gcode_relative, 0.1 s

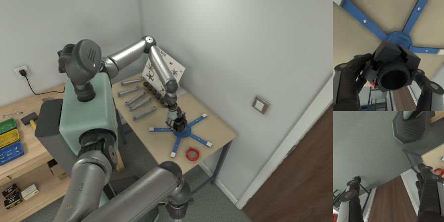R 307 -412 327, 0 0 -100, 10 100 0, 126, tips 0 -75 145, 23 74 147, 0 74 147, -23 74 147. L 481 168 119, 19 -6 -98, 90 41 15, 100, tips 0 59 145, 23 -45 147, 0 -59 146, -23 -43 146. Base. Camera 226 -628 1165, 15 65 -74, 97 -23 -1

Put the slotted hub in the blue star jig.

T2 G91 G1 X10.0 Y4.7 Z-4.5 A0.1 B0.2 C-0.4 S85.4
